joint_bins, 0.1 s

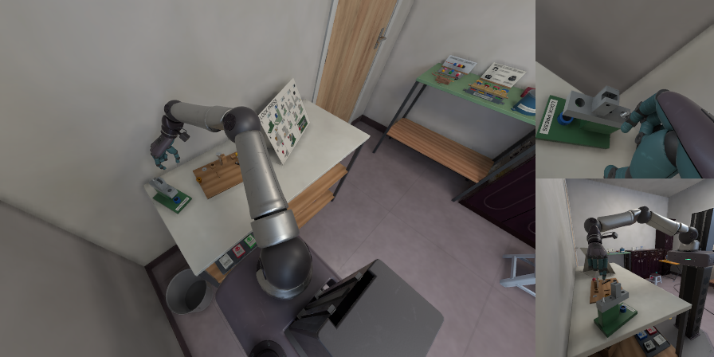R joints 21 68 44 50 -3 68 -90, 688 74 176, 3 1 -100, 1 100 1, 30, tips 15 13 125, 15 73 126, 6 43 74, -10 40 66, -22 39 59. Torso joints 727. Base. Camera 0 106 804, 46 -39 -80, -65 -76 0

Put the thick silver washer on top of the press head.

132 128 126 131 130 120 134 59 128 125 128 128 125 127 128 128 128 128 128 128 128 128 128 128 128 128 128
